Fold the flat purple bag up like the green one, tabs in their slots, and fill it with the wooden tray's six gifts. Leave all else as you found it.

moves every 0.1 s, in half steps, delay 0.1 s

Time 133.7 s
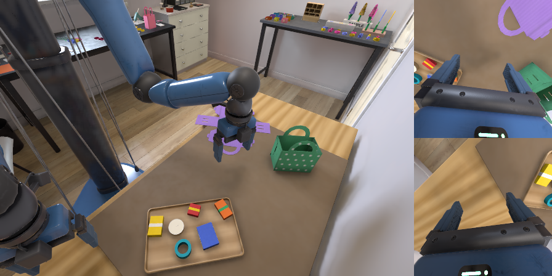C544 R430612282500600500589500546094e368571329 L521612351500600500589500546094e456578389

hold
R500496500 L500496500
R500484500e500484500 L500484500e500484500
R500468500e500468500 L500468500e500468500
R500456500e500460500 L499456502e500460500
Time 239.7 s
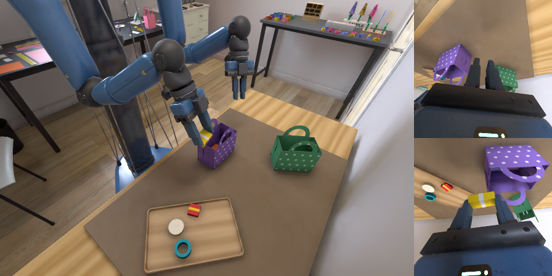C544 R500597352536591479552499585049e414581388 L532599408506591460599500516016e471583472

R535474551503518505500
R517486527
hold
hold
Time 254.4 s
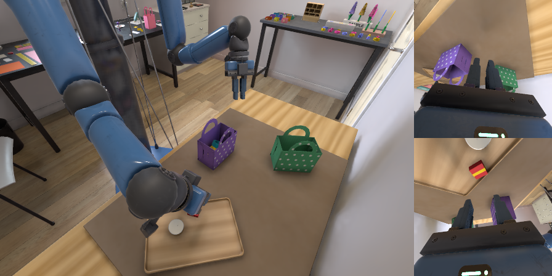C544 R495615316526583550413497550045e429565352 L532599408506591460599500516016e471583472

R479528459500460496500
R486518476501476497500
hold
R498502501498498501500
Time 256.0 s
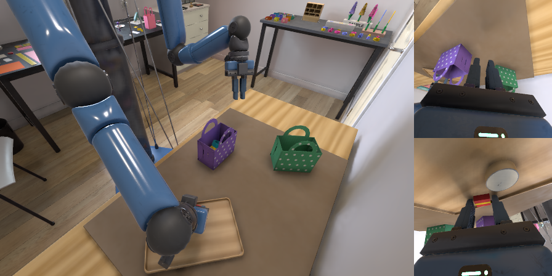C544 R493631315514582556403500524035e440549339 L532599408506591460599500515016e471583472

R498498501500500500497
hold
R500500500500500500497
hold
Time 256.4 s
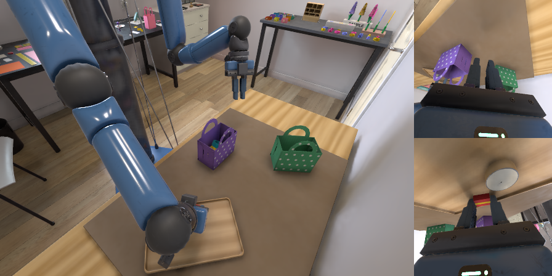C544 R493631315514582556403500524031e439550339 L532599408506591460599500515016e471583472

hold
R500468496500502500500
R498440492501506502500
R504438507499518503500
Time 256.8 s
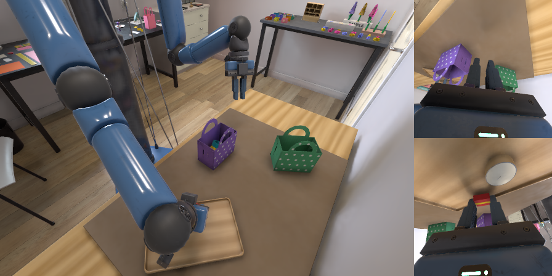C544 R493627315515582555403500525030e438552341 L533599408506591460599500515016e471583472

R510450526498534505500
R513456536498540505500
R516456541498546505500
R520456553499560507500
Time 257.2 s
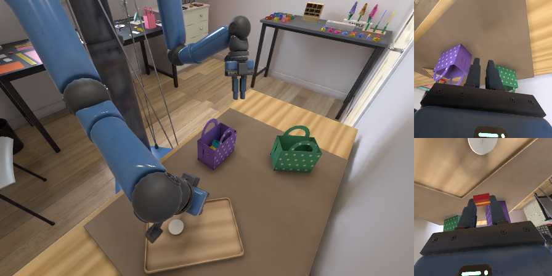C544 R495616320525584549413498549030e431564351 L532599408506591460599500515016e471583472

R524456564499572507500
R526454572499580510500
R528450578497588511500
R528450578497594511500
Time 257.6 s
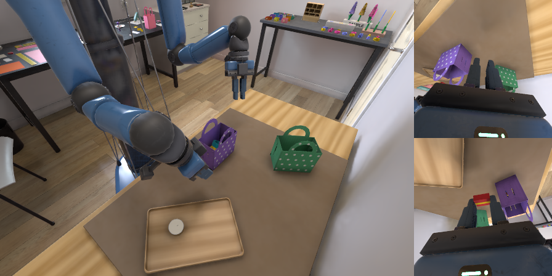C544 R501606334541587528452494588030e422575368 L532599408506591460599500515016e471583472

R526452579497594511500
R524454576497592511500
R522456577499592510500
R519460574499588510500
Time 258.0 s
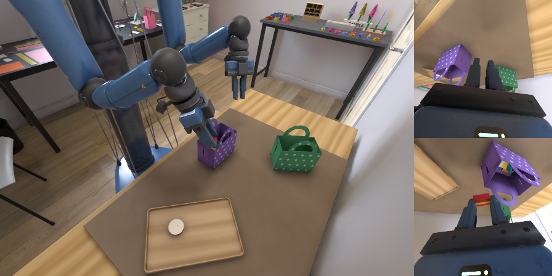C544 R505597349542591498513496599030e417580382 L532599408506591460599500516016e471583472

R513472561498574508500
R509484545499554507500
R505492522500528504500
R500498504500508500500
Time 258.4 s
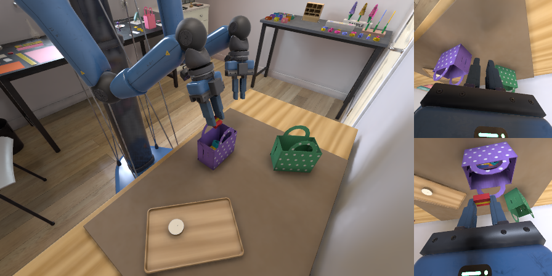C544 R509590363528593476565500576030e425578388 L533599408506591460599500516016e471583472

hold
R499500498
hold
R501500502
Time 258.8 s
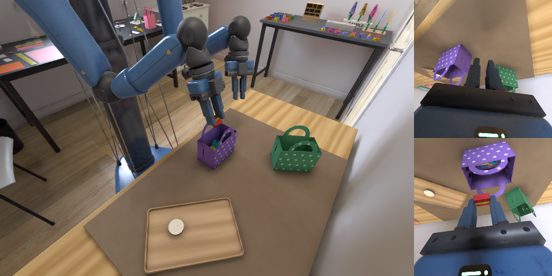C544 R509590363528593475566500575030e425578389 L532599408506591460599500515016e471583472

R499522503507500508500
R496550505516500516500
R496566505522500522500
R497574502521500525500
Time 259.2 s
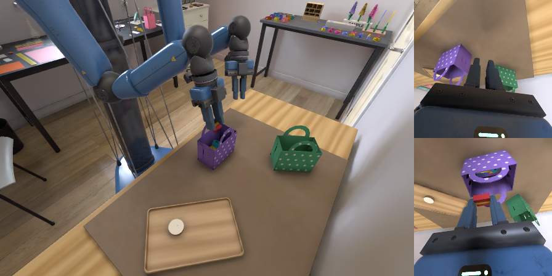C544 R508597364520596483566500575030e426577388 L532599408506591460599500516016e471583472

R498574501521500525500
R499570503519500522500
R499558503515500515500
R497546502509500509500
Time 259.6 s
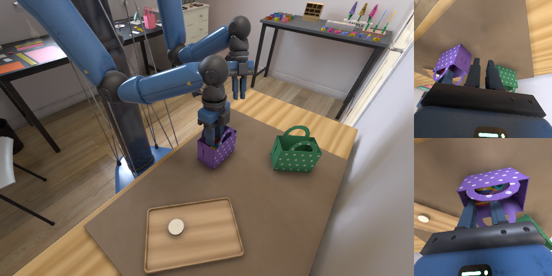C544 R508613364503600497566500575030e431575385 L533599408506591460599500516016e471583472

R497530502
R498514501501500502509
R498504501
hold
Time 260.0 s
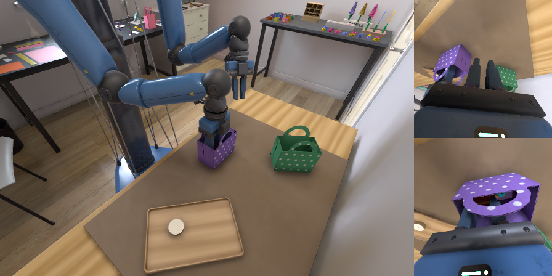C544 R508619364499600500566500575030e432575384 L532599408506591460599500516016e471583472

hold
hold
hold
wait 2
R502464499493500492500
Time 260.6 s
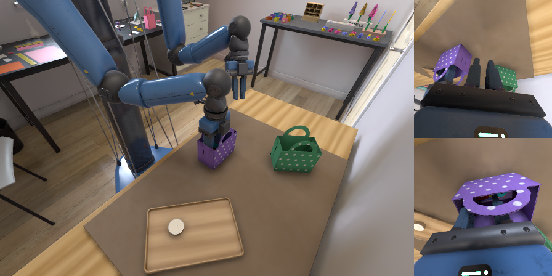C544 R508619364500600500566500575039e432575384 L532599408506591460599500515016e471583472

R503426498486500483500
R504406495479500475500
R501406493475500471500
R491426471475500471500
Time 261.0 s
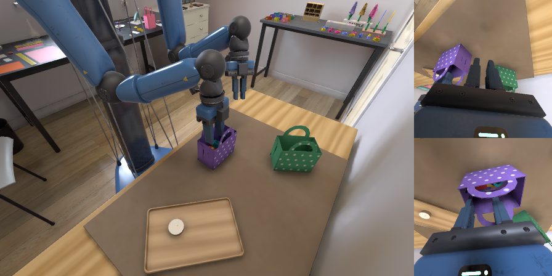C544 R508606364511599491566500575039e429576386 L533599408506591460599500515016e471583472

R477458446476500472504
R462502420478500478500
R450536402482500480506
R444550396483500482500
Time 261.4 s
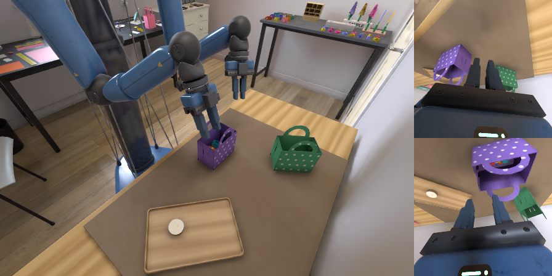C544 R504596353531591474566500575039e417580387 L533599408506591460599500515016e471583472

R444552396484500484500
R445552398484500484500
R444552399484500484505
R445550398484500484500
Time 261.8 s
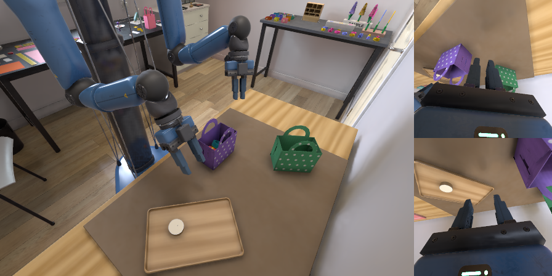C544 R492608330542583464565500576045e401583390 L532599408506591460599500515016e471583472

R447548401486500483500
R455540420488500486500
R466530439490500490500
R482518467
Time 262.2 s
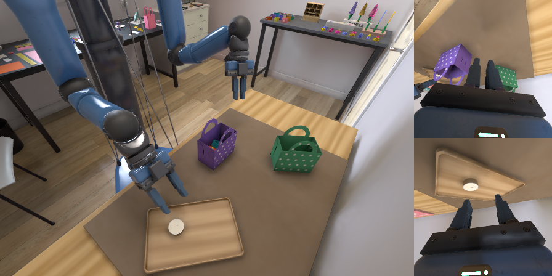C544 R481617310552573456565499576050e396583393 L532599408506591460599500515016e471583472

R492506490
hold
hold
R511526491500502500500
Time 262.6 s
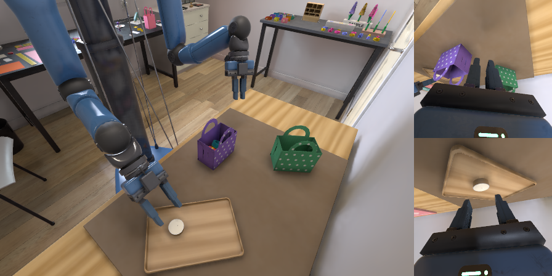C544 R478620306553571454565500576050e395583393 L532599408506591460599500515016e471583472

R522550481499502498500
R521548479
R515536485500500500497
R510522492500500500496
